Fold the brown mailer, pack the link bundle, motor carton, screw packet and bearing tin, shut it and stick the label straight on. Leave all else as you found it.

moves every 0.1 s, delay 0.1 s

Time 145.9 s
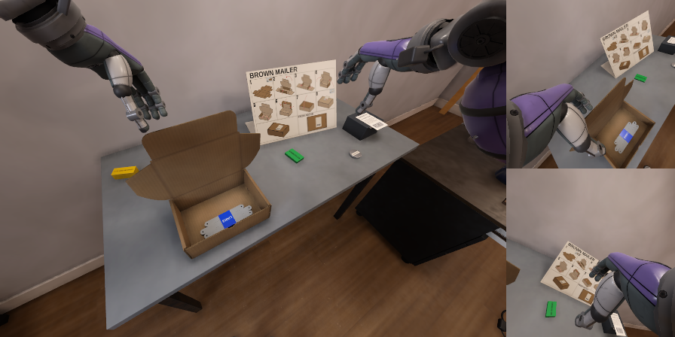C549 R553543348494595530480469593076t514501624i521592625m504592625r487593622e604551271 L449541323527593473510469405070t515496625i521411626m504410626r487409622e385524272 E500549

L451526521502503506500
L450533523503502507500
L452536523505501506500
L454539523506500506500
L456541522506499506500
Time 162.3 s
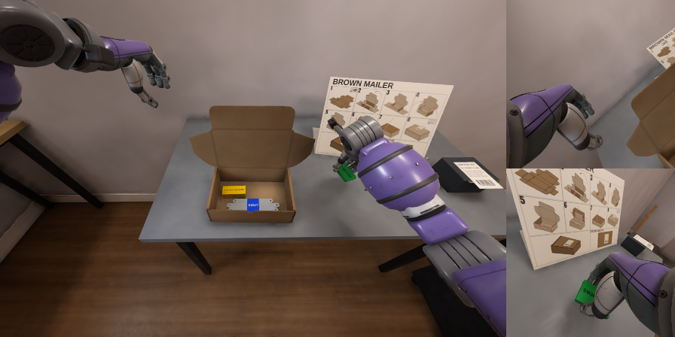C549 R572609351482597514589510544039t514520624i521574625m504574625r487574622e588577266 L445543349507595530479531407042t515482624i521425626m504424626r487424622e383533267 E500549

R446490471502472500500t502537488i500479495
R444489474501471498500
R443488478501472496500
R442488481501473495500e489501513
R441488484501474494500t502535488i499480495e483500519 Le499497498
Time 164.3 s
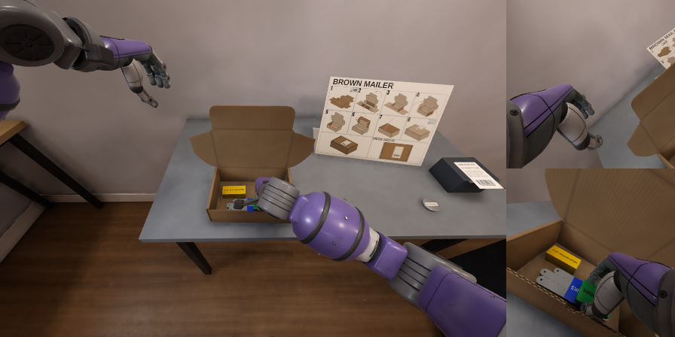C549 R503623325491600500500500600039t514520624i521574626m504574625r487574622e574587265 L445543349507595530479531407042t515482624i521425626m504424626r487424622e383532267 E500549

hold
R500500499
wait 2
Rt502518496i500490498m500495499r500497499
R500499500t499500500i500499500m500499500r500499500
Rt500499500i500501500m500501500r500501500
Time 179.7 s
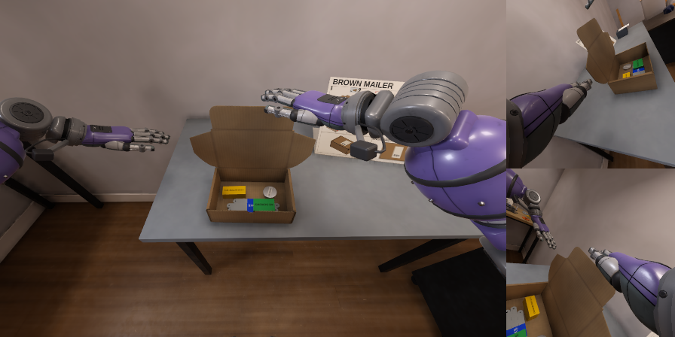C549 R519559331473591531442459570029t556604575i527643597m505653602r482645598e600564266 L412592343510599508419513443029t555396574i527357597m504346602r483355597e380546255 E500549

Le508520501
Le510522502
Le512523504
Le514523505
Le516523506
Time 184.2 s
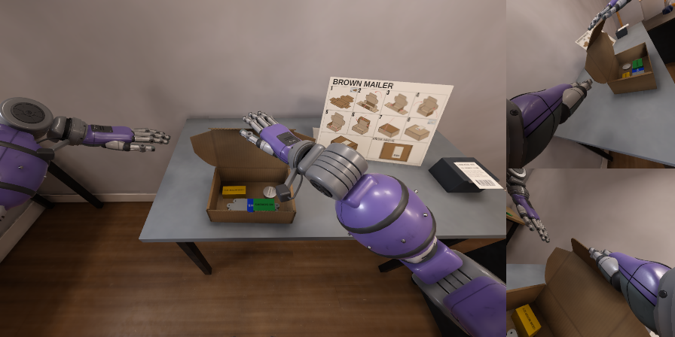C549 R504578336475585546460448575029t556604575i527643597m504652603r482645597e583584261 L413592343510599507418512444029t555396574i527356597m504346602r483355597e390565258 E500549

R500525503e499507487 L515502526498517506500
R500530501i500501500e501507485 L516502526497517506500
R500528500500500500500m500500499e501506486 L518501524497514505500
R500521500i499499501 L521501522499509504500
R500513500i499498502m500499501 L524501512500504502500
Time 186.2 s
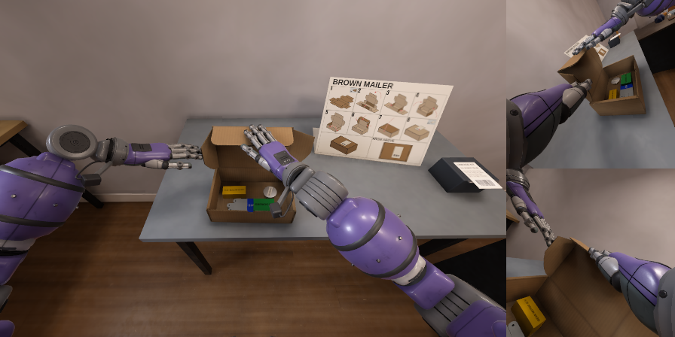C549 R503590337475582551463443573030t556604575i527643597m505654601r482646596e582589252 L440597332515598510417518447028t555396574i526359599m504346602r483355597e394574250 E500549

Ri499496505
Li503498498
Ri499496504m500495505r500492508 L501501500500500500500i502498497
Ri499497503 L509502496501497498500
Rm500494505 L518504492502494497500i501497497
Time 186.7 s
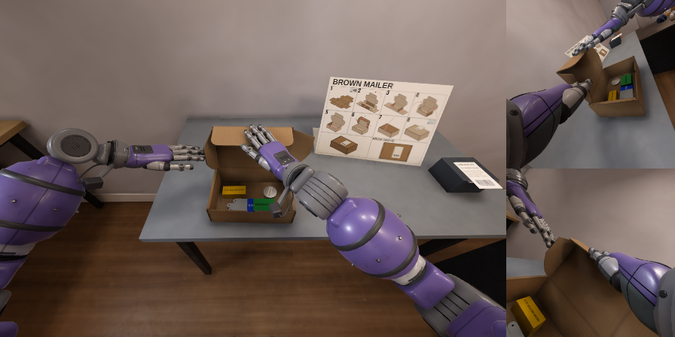C549 R503590337475582551462443573029t556604575i527643598m504654602r482645597e582589252 L441598331515598510418518446028t555396574i528358599m504346602r483355597e394575249 E500549

Ri499496504m500494506r500492509 L525504492503493496500e509515485
R501506500i499496504 L525501494503494497500i501498497e511514490
R501491501 L507492491502497498500i501498497
R501474501i499497503m500493507 L485482487i501497496
R503466501496499499500m499496504r500493506 L476475487501499499500i499500499
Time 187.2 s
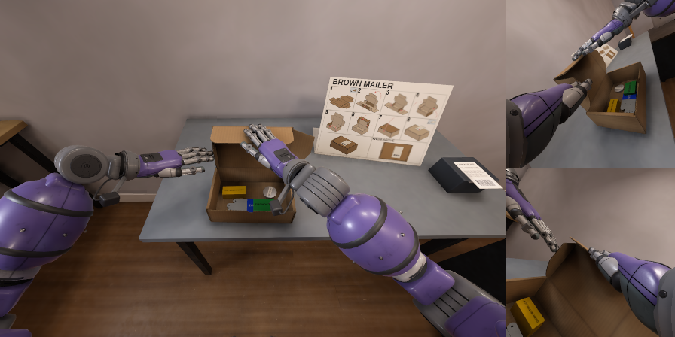C549 R503587337476583549462445574027t556604575i527641599m505649606r483641602e582588253 L448596326519597516424525439030t555396574i529355595m504347602r483355597e396580242 E500549

R507468501497498499500i499499501m500503497r500503497 L481473490502498498500i498502502
R516477504497496497500i500502498m500505495r500507493 L492468497504496496500
R524488506495493496500i501503497m500505495r500507493 L504465504505493494500
R538494509493489495500i501503497 L516466510507491493500
R548497511492487494500 L526472512507490493500
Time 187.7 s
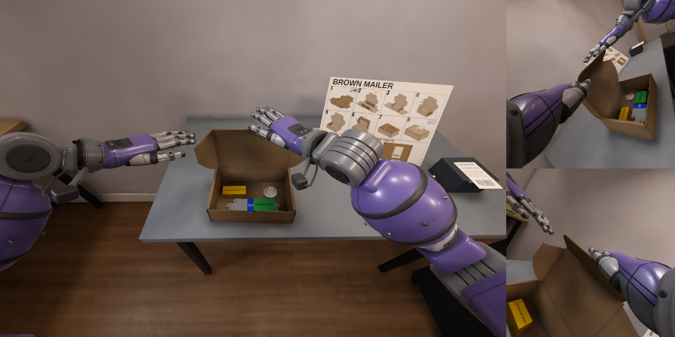C549 R512575338476588541453452574029t556604575i526642598m504653603r482644598e589578263 L444579325524594524432534435029t555396574i527357596m504347602r483355597e391575237 E500549

R554497513491485493500 L537483512506491494500e521518517
R554497513491485493500 L545494512505491495500
R554498513491485493500 L550501512505492496500
R552500513491485493500 L550503512505492497500
R547506514491485493500 L551504511504492497500
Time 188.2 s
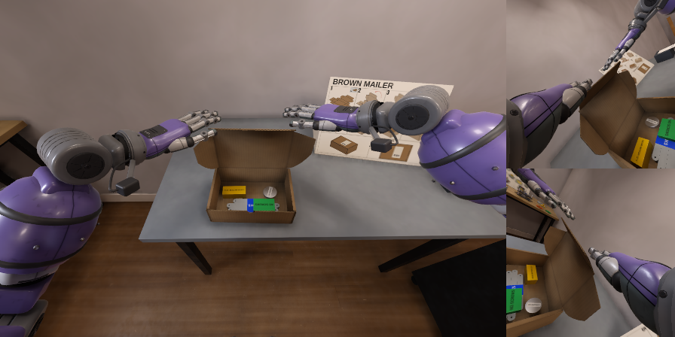C549 R540574344481596521429472565029t556604575i527643597m504653602r483645598e608557261 L466573332528588537447547429029t555396574i527357596m504347602r483355597e402584246 E500549

R540515514492485492500 L549504511504492497500
R534525515493484491500 L543506509504493498500
R529532516494484490500 L533509507503495499500
R526535516495484490500 L520516504502497499500
R524535516495485490500 L511522502
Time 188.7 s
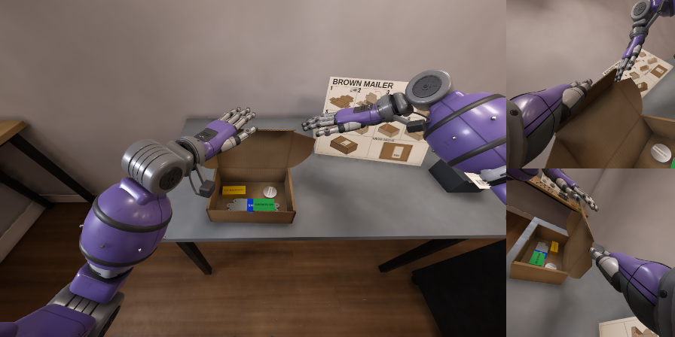C549 R559585351492600504411491544029t556604575i527643597m504653602r483645598e603553270 L488577337526585546458553426029t555396574i527357596m504347602r483355597e425594253 E500549

R514523509497490493500 L504528501
R503509501 L501531500i500501501
R498502490 L500528500
R498501481501502500500 L500522500i500501502
R498503476501504502500 L500514500i500501502r500501501
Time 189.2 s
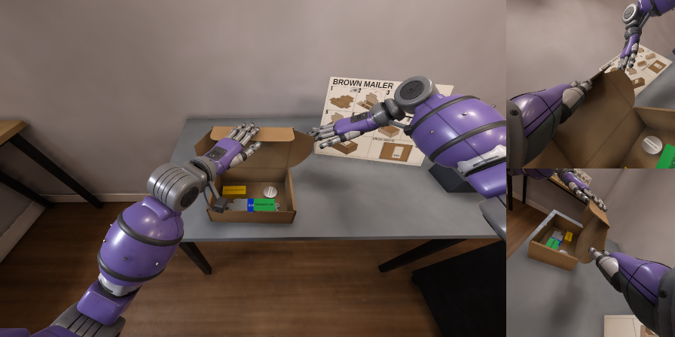C549 R564593352499600500406499533029t556604575i526643597m504653602r483645598e598554276 L490589337527584547459555427031t555396574i527355594m504346601r482355596e427597245 E500549

R497504473501506503500 Lr500501502
R494505473502508504500i502500500 Li500504505r500501502
R491505473502509505500 Lm500504504r500502503
R488506474502509506500 Li500505507m500504505r500504506
R485505477503508506500i504499501 Li500506507m500505506r500505506
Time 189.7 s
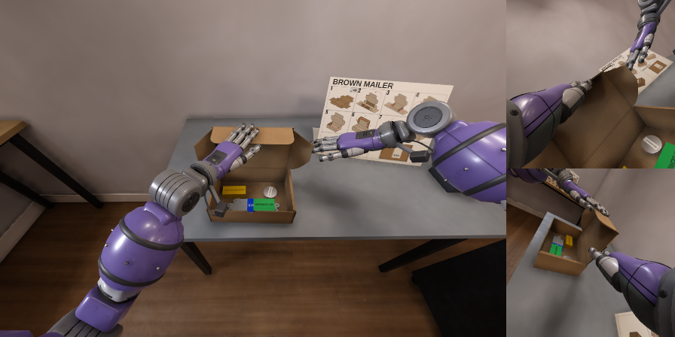C549 R561595338493600504412492546030t556604575i524644596m504653602r483645598e609556260 L490591337528583549459556428032t555396574i527353593m504344598r482352593e427598243 E500549

R481506478503508506500e513494474 Li500507508
R479505481503508505500i505499501 Lm500506506r500504505
R477506484503508505500i505500500 Li500506507m500506506r500506507
R475506487504508505500i505500500 Li500506507
R473504491504507505500 Li500507507r500505506
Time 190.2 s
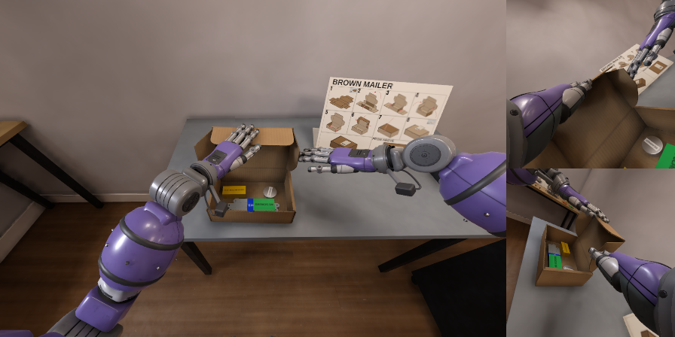C549 R550598328485598511422481560029t556604575i526643597m504653602r483645598e615554248 L490590337528582549459557428031t555396574i527355595m504346600r482353595e427598243 E500549

R474501495503506504500 L499506501i500506507m501505506r500505506
R492493492i502501498 L499491501i500507507m501506507
R513483487 L499473501r500507507e505497522
R523477488502499501500i498501499 L496463501497501501500r500506505
R520478492502497504500 L491466501499503500500i499500500m499497497r500498497
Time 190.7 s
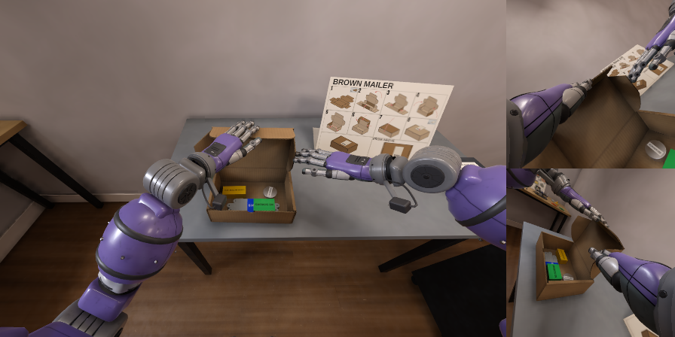C549 R545595323482597516428475564029t556604575i530643597m504653603r483645598e618551242 L490585337527584548459555427025t555396574i527361601m505351606r482359602e428597246 E500549

R512479500504496506500i498500500m501501499 L481477502501508498500i500495496m499495495r500495495
R505481507505495508500 L472486503503512496500i500495495
R500483513506494511500i499500500 L465491504504515495500r500498498
R498482517508493513500 L462494505504517495500e447471491
R497482518509493513500 L459494505504518494500i500501500e454469491
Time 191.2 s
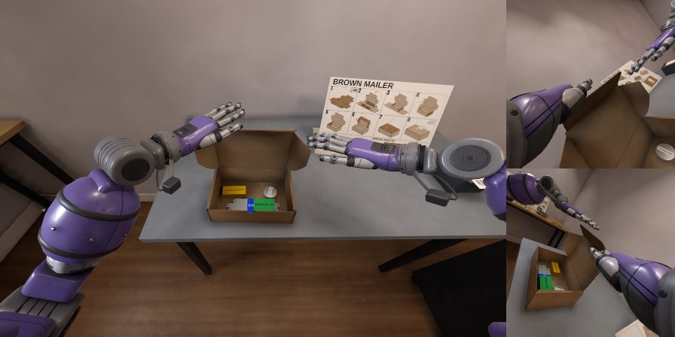C549 R550583325465591523427458555030t556604575i527643596m504654602r483645598e621543238 L477573338540580544448560439028t555396574i526359600m504347602r482355598e411588251 E500549

R496482518508493513500 L458494506505517494500i500497496e467475494
R495482519508493513500 L458495506505517493500e483485499
R495482519509493513500 L459495506504518493500e496494507
R495482519509493513500 L460493506505518494500
R496484518508493513500 L462494505505517494500i501497496
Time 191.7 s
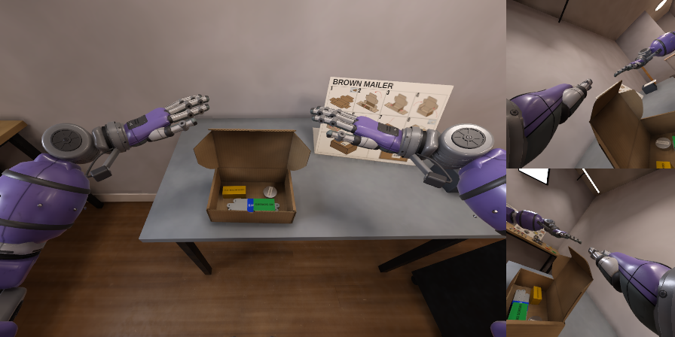C549 R547572335442575531434434536030t556604575i527643597m504654602r483645598e614559244 L456570341561571535439570463028t555396574i526359601m504347602r482355597e397578250 E500549

R497489512505496508500 L475496503503512496500
R498496505502499503500 Li500501500
Li500497496
hold
hold
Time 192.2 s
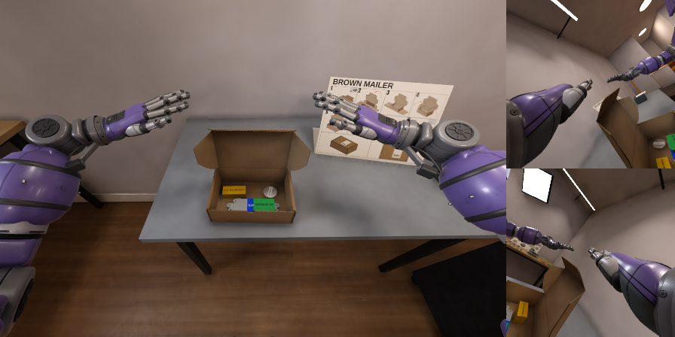C549 R546568340433567532440426529030t556604575i527643597m504654602r483645598e608566250 L447568342569567529438574475027t555396574i526361602m504347602r482355597e398576256 E500549

hold
L500501500
L500501500
Li500501500
Li501497496
hold
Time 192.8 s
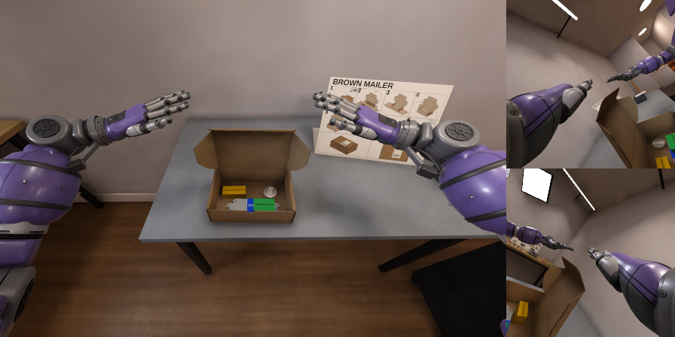C549 R546568340433567532440426529030t556604575i527643597m504654602r483645598e608566249 L447568342568567529438574474027t555396574i526361602m504347602r482355597e398576256 E500549

hold
Lt502501501i500498498
Lt517516510i498506506m500505505r500502502
Lt522544528i496519516m500517514r502510509
Lt502573543i496526519m500533520r503517515
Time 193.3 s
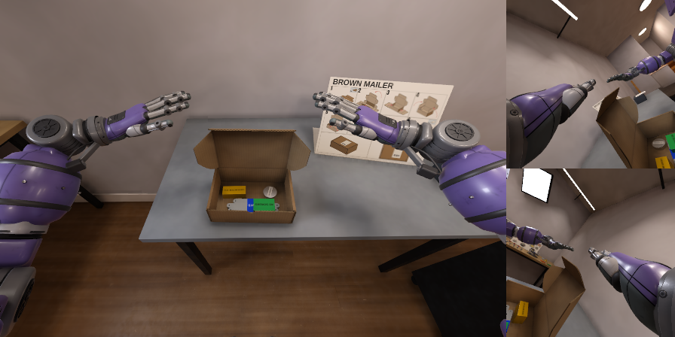C549 R546568340433567532440426529030t556604575i527643597m504654602r483645598e608566249 L447568342568567529438574474033t566405580i525363604m504350606r482357599e398576256 E500549

Lt460588540i497524515m500534516r504529519
Lt445569523i498518509m500528508
Lt455542504r502518508
Lt478520497r501509503
Lt490509497
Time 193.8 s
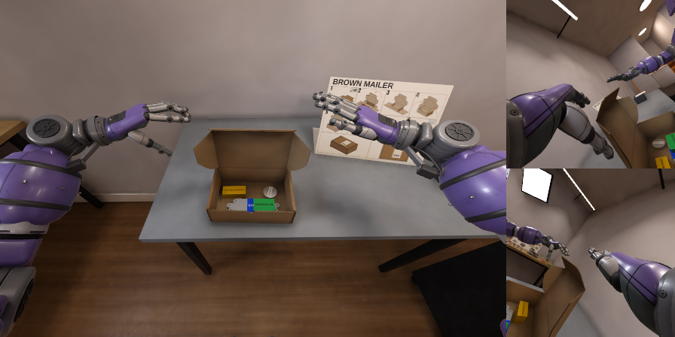C549 R546568340433567532440426529030t556604575i527643597m504654602r483645598e608566249 L448568342568567529438574474096t521506625i521394624m504393625r487390621e398576256 E500549

Rt502499501i500499502
Rt517484510i498492510m500494506r500498502
Rt521456528i497483517m500480516r501490509
Rt502428543i495468523m500470520r503482515
Rt460412540i496477515m500464515r504472519
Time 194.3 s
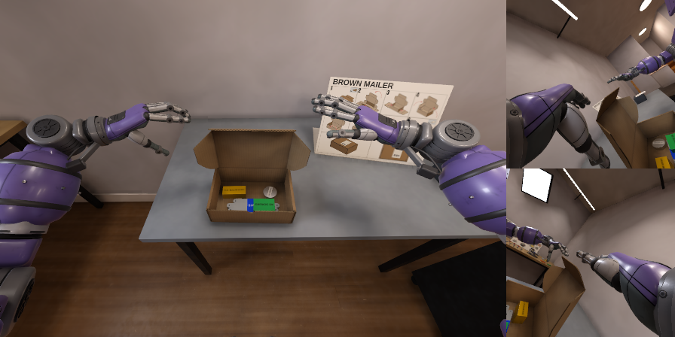C549 R546568340433567532440426529044t576575594i524630611m504640614r483638604e608566249 L447568342568567529438574474096t515512623i521395624m504393625r487393622e398576256 E500549

Rt442427521i498482509m500473508r503478513
Rt454458504r502482508
Rt478481497
Rt492493498
Rr500498500
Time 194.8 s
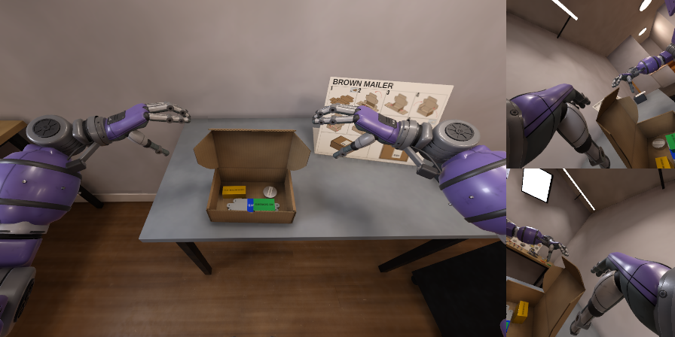C549 R546568340433567532440426529096t517489624i521606624m505607625r487608622e608566249 L447568342568567529438574474096t515512623i521395624m504393625r487393622e398576256 E500549

R499500500500499500500t499502501i500498501m499497500r500497500 L501500501500501500500t500492502i500502501m500503500r500502500
R490496506500494497500t500508501i500493501m499492500r500492500 L510496506501506502500t500489502i500507501m500508500r500508500
R480492513501488494500t500511501i500489501m500488500r500488500 L521492512501512505500i500512501m500512500r500512500
R473491517501485492500t500512501i500489500m500488500r500488500e483491544 L528491516501515508500t500495500i500509500m500511500r500512500
R471494515501486492500t500508502i500497501m500499500r500496500e481489542 L530494514501514509500t500496499i500506498m500505500r500505500
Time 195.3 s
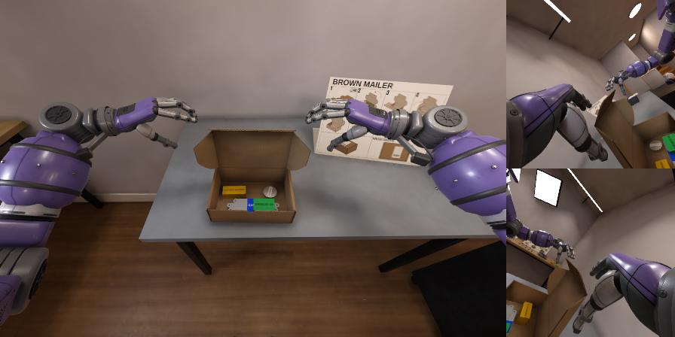C549 R540566343433570525433429521085t515496624i521595626m504597625r487596622e605565257 L453566345568570521432571483082t515502625i521406627m504404625r487403622e401574263 E500549

R474497509500490492500t500495500i500500499m500499500r500499500 L527498508501509508500t500497500i500500499m500503500r500503500
R479503504499495493500t500497499i500498500m500497500r500499500 L521503503500504507500t500497500i500499500m500502500
R485511501499499495500t499501498m500496500r500498500 L515510500499501506500t500499500i500500501
R490516501500500496500t500511501i500493501m500496500 L510515500499500504500i500501500
R495521500t500498499i500499500m500499500 L505521500
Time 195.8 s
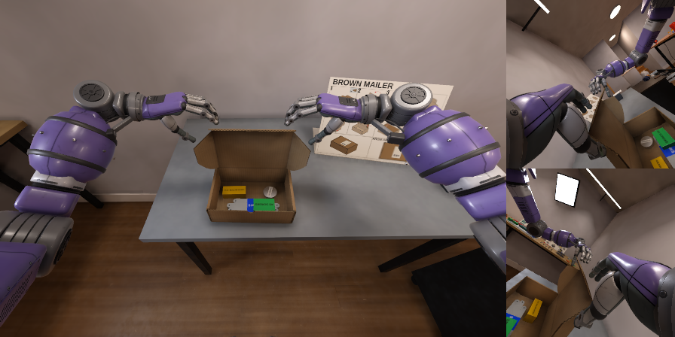C549 R529568346440578516422438512075t515501625i521591626m504592625r487592622e598562271 L465568348560579514422562491074t515498624i521408626m504409625r487408622e407569275 E500549

R498523500t500500499i500501499 L502523500
R499522500t500503500i500499500m500498500r500494500 L501522500501500499500
R498519500500500502500t500507501i500496501m500497500 L502519500501500498500
R494514499501500506500t500499500i500498501m500501500r500501500 L505514500501500494500i500502500
R491513499502500509500 L509512499502501491500i500503500
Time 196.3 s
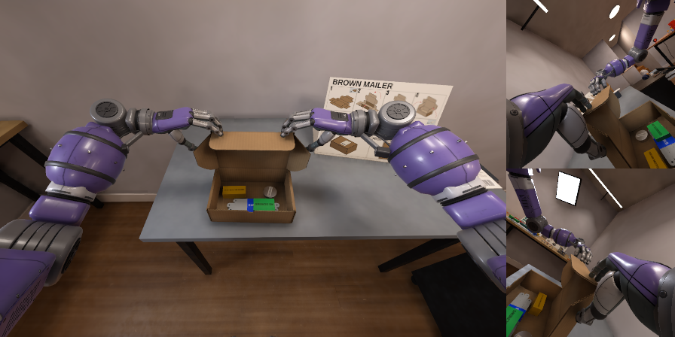C549 R528577347438576517424436512070t515506625i521591626m504592625r487587622e596566270 L466578348563576515424564492076t515498624i521407625m504406625r487408622e409573273 E500549

R488512499503499511500i500502499r500503500 L512511499502501489500m500504501
R487511499503499512500t501505500i500498500m500496500r500497500 L512510498502501488500
R487510498503499511500t501508500e488515496 L512509498502501488500i500502501m500505501
R488508498503499511500i500496501 L512509498502501489500i500503501m500506501
R491507500502499507500t500505501 L509507499502501493500t500498501
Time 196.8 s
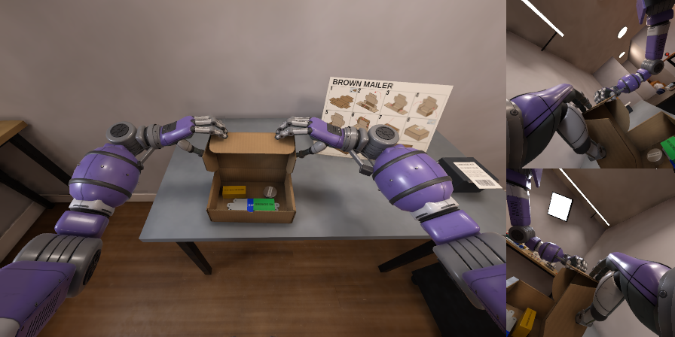C549 R522580345423560521440420506073t515505625i521593625m503594624r487588622e590575267 L471580347579559517440580497077t515499624i521407625m504406625r487408622e415580270 E500549

Rt500503501 Lm500506501
Lt501497501
Rt501501500 Lt500495500m500502500r500504500
Ri500497500 Lt500491500i500504500r500505500
hold
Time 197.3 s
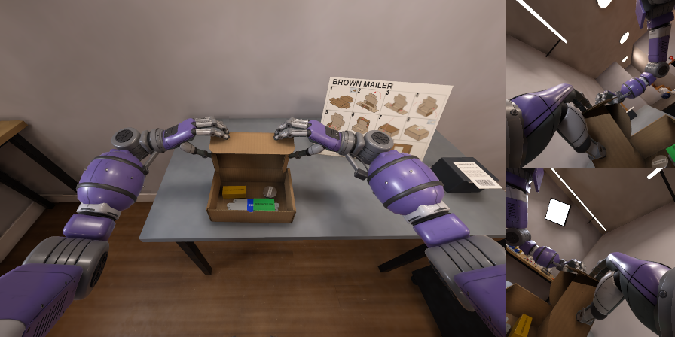C549 R521580345420556521444417505070t515507625i521592626m503593624r487587622e587577266 L472580346581555518444583498076t515498624i521408625m503407625r487410622e418582269 E500549

R497504497501500500500t501499500i500498500 L503504497500500501500t500493500m501504500
R496506487504500500500t501498500i500499500m501498501 L503505487504500501500m501503500
R496508478507499499500t501498500 L503508478507501500500t501495501e493511479
R496510475508499499500t501498500i500501500 L503510475508501500500t502496501i500503501
R496512475509500499500t502501500 L502512476509501501500t503497501i500502501m500502501
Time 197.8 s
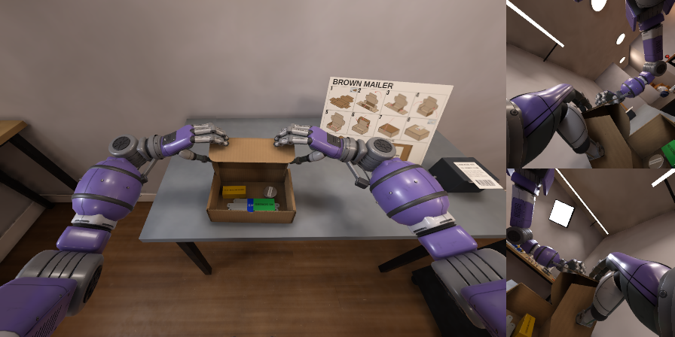C549 R521581339420554525444417498074t514503625i521591625m504594625r487587622e589579261 L472582340582554521444583504074t513497624i521409625m504406624r487413622e416584264 E500549

R497514477509500499500t502505500i500499500 L502514477509500501500t504498500i500501500
R498516478508499499500t502508500 L503516478508500500500t503496500i500503500m500505501
R498517479508499500500i500498500m500495500 L503518478508501500500t503495500i500504500
R498519480508500500500t502504501e501507479 L502519480508501500500m499504500
R499520482508500499500t501502501 L501520482508500501500i500502500
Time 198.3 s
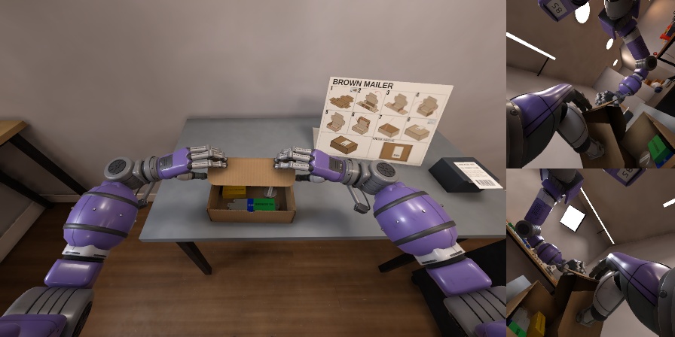C549 R520588327420549534444419485072t515506624i521591625m504594625r487587622e590585249 L472588328582549530445581518072t514496624i521410625m504406625r487413622e415590251 E500549

R500521483508500499500t501500500 L501522483508500501500t502498500i500501500m500503500
R500521485508500499500t501499500m499496501 L500522485508500501500t501500500i500499500
R500518488507500499500i500500501 L499518488506500500500t501501500m500502500
R501511493t501500500i500501500 L500511493503500500500
R500504499501500500500t501501500 L500504498t501501500
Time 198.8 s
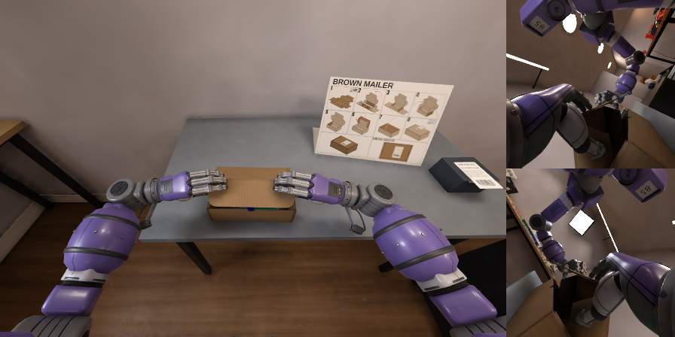C549 R520597319420545541443422473074t515504625i521591626m504594625r487587622e589588239 L472598320582544537445578529074t515496624i521409625m504406625r487413622e417594242 E500549

R500501501t502506500i500497500m500496500
hold
Rt501506500i500496500r500499500 Li500499500m500501500
Rt500505500i500496500m500494500r500498500 Lt501500500
Rt500503500i500497500r500498500
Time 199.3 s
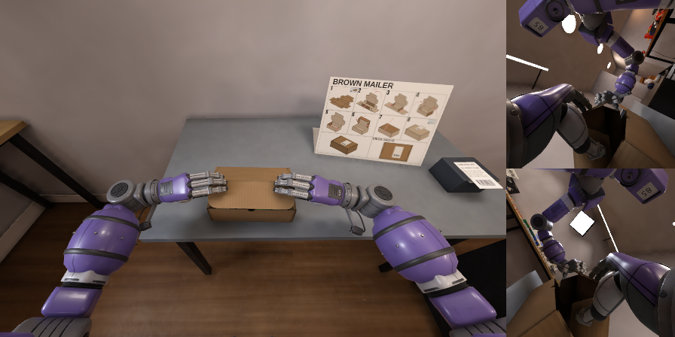C549 R520598319420544541443422473071t516506625i521590625m504593625r487587622e589589239 L472598320582545537444578529075t515497624i521408625m504406625r487413622e417594241 E500549

R500500501499501499500t500502500i500498500m500496500 Li500501500
R503495501495504495500t500501500i500499500m500499500r500501500
R506490502490507490500t500499500i500501500m500501500r500502500
R508486502489508488500t500498500i500503500m500503500r500503500
R508486502489509488500t500498500i500504500m500504500r500503500
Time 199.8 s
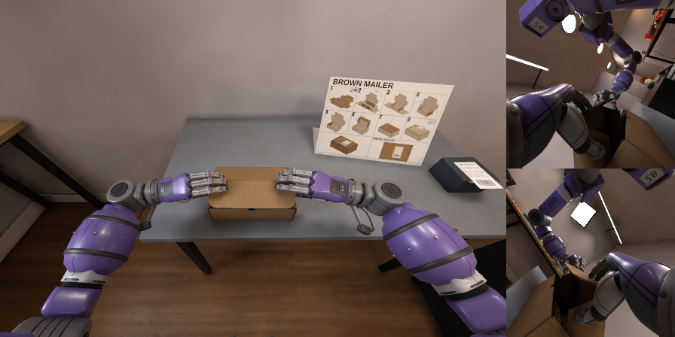C549 R522595319428556541434427484071t516505624i521590625m504593625r487587622e593585237 L472598320582545537444578529076t515498624i521408625m504406625r487413622e417594241 E500549

R508486502489509488500t500496500i500504500m500504500r500505500 Li500501500
R507486502488509488500t500489500i500508500m500508500r500512500e529465507
R505487502488509488500t500487500i500510500m500510500r500511500e527462511
R502489502489509489500t499491499m500506500r500510500e522464513 Lm500502501
R499491501489509491500m500501500
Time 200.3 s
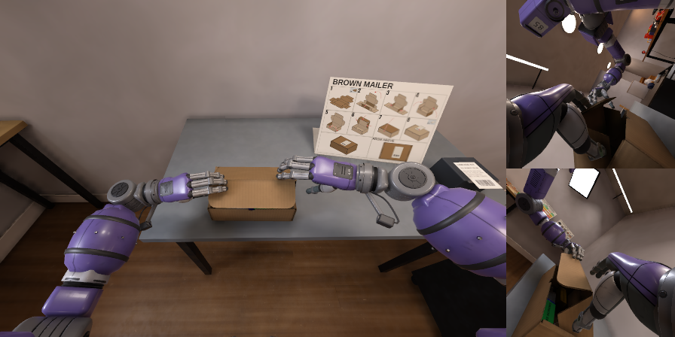C549 R526589320450578537418443511096t516492624i522602625m504604625r487600622e608569240 L472598320582545537444578529076t515498624i521407625m504406625r487413622e417594241 E500549

R496492501490509492500
R492493500489510492500
R489494500488510492500
R488494500488511491500 Lt501499501i500502501
R488494501488512491500
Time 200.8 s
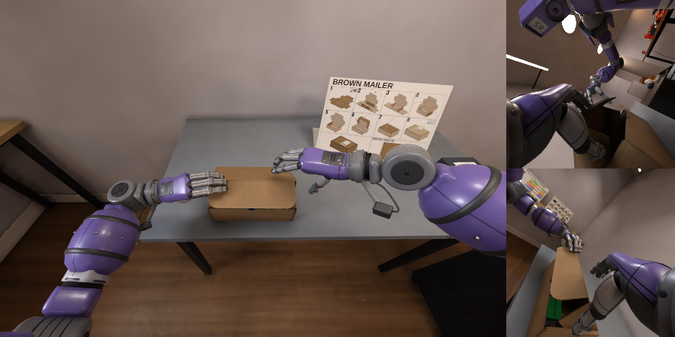C549 R524586320469591527415461535096t515491624i521603625m504604626r487604622e613559248 L472598320582545536444578529076t515498624i521407625m504406625r487413622e417594241 E500549

R489494501488512491500 Lt501497501i500503501m500503500
R489494502488512492500 Lt501493500i500505500m500504500
R486495501488513492500
R482498501489513492500 Li500505500m500504500
R475503501491514493500 Lm500504500
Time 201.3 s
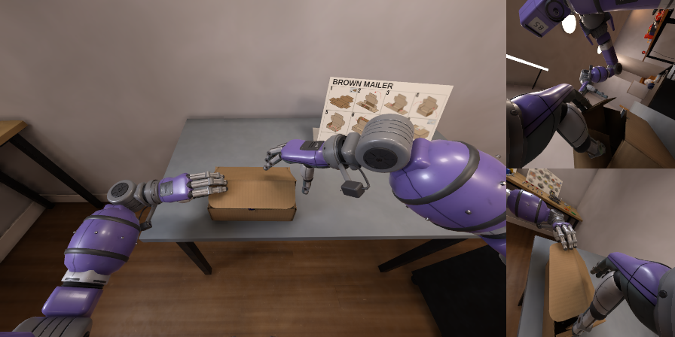C549 R518584320489599511421485560096t515491624i521603625m504604626r487604622e604562262 L472598320582545536445578529072t515495625i521409625m504407625r487413622e417594241 E500549

R470507501493514495500 Lt500497500i500504500m500503500
R467509500495513496500
R466510499497513497500
R467510500498512497500 Lt500499500i500502500m500502500
R470510500497511497500 Lt500500501
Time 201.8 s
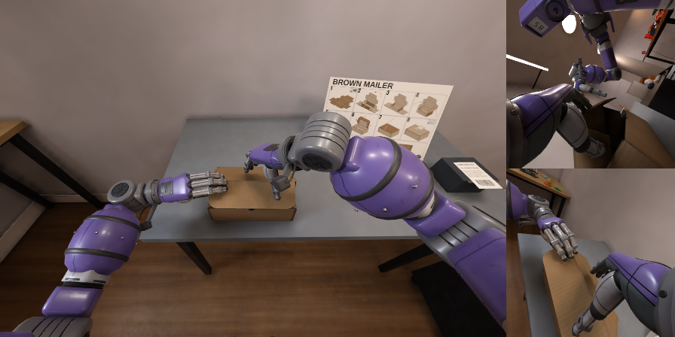C549 R502588320498600502438498579096t515491624i521603625m504604626r487604622e585570277 L472598320582545536445578529071t515494624i521409625m504407625r487413622e417594241 E500549

R481507500498507498500 Lt500501500i500501500m500501500
R493503500 Lt500501500
Lm500502500
hold
R500500500 Li500501500m500501500
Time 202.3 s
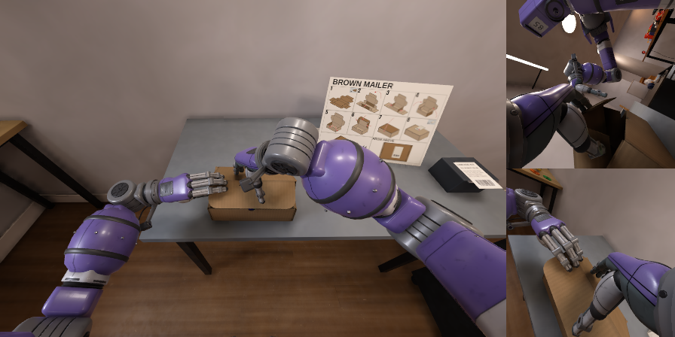C549 R495590320501600499445501584096t515491624i521603625m504604626r487604622e575572281 L472598320582545536444578529073t515496625i521408625m504406625r487413622e417594241 E500549

L500500501
L499500501i500499500m500499500r500499500
L498499501t500501500i500499500m500499500r500498500
L495498501t500503500i500498500m500498500r500497500
L486495504t500503500i500498500m500498500r500497500
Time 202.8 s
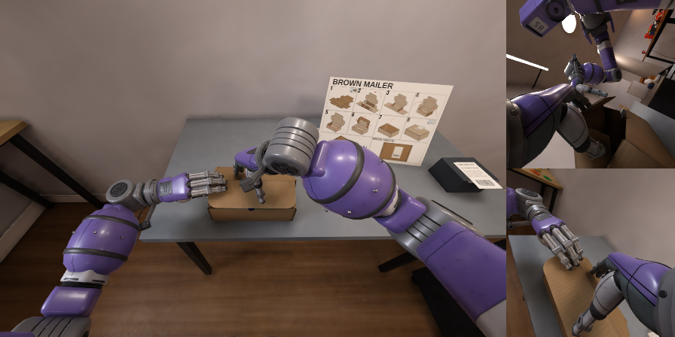C549 R495590320501600499445501583096t515491624i521603625m504604626r487604622e575572281 L471598320582545536444578529076t515497625i521406625m504405625r487412622e417594241 E500549

L477492507t500504500i500497500m500497500r500497500
L477493510499500502500m500498500
L482497514498500503500t500502500m500501500r500496500
Ri499500500 L491502522496500506500t500502500r500495500
L496506531493500510500i500501501
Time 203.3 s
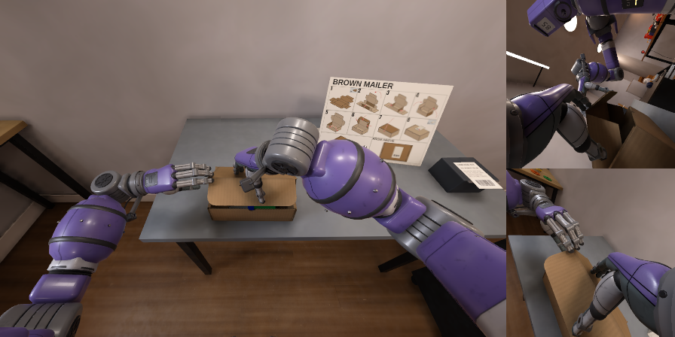C549 R495590320501600499445501583096t515491624i521604625m504604626r487604622e575572281 L462596326580548535442577528084t515501625i521401625m504403625r487406622e413591246 E500549

L499511540491500514500i499504501
Ri501497501 L501513546490499515500i499507502r500499500
L502513547489499516500i499507501
L502512546490499516500i500502500
Ri501498501 L503513545490499516500i500499500
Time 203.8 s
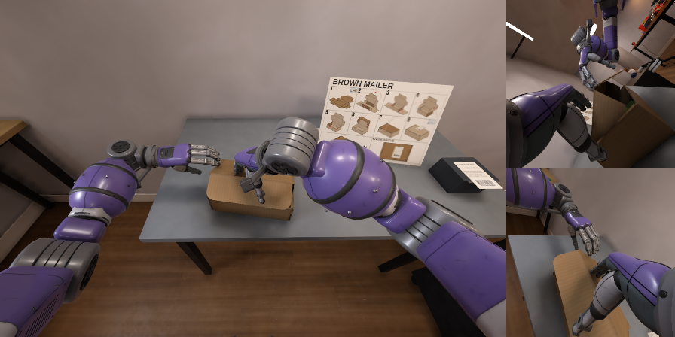C549 R495590320501600499445501584096t515491624i521604625m504604626r487604622e575572281 L461602347566571525425564516083t515503625i521405626m504404625r487403622e414581268 E500549

Ri501497501 L507515541491499515500
L515518531494499515500
L524523521496499514500
R500501499500500500500 L528524510498498512500
L529522504500498509500
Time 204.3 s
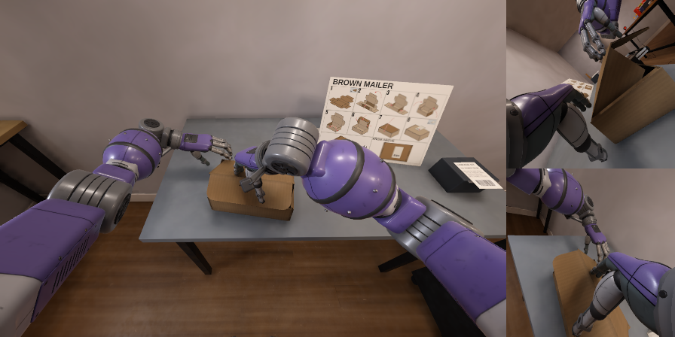C549 R495590320500600500445501584096t515491624i521602625m504604626r487604622e575572281 L468613363545588515411544507084t515503625i521404626m504404625r487403622e428564291 E500549

L519517498501499506500
L510514492
Ri500502499 L504507490
Ri500503499 L502506487i502501500e488515486
Ri500504499 L502504491500500500500e490509490
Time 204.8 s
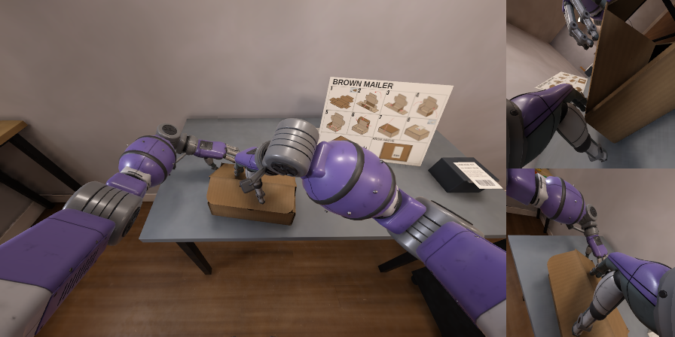C549 R495590320500600500445501584096t515491624i521599626m504604626r487604622e575572281 L475619361538591516408538506084t515503625i520403625m504404625r487403622e431569288 E500549

Ri500505498 Li502501500
Ri500503499
hold
Rt500506501i500501500m500498500r500499500 L500500499
R500502501501500501500t500511501i500495500m500493500r500493500
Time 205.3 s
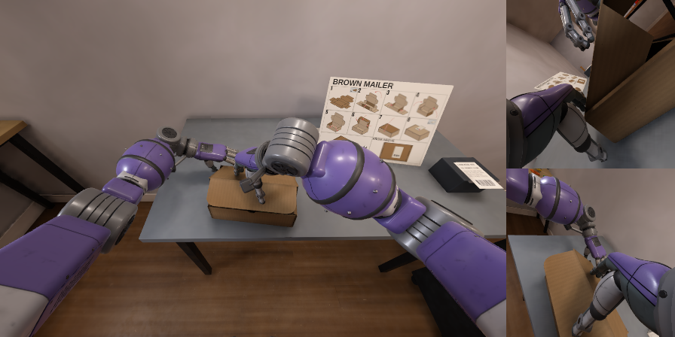C549 R495590320501600499445501584096t515490623i521601626m504604625r487604622e575572281 L475620359538591516408538506083t515503625i521404625m504404625r487403622e429571286 E500549

R500504503502500502500t500514501i500491500m500489500r500489500 Li501500500
R501506504505500503500t500506500i500490499m500488500r500489500
R501506503506500504500t500506500i500498499m500495500r500496500
R501506503507500505500t499506500i500496500m500497500r500497500
R502506503507500505500t500518501i500492501m500496500 Li501499500
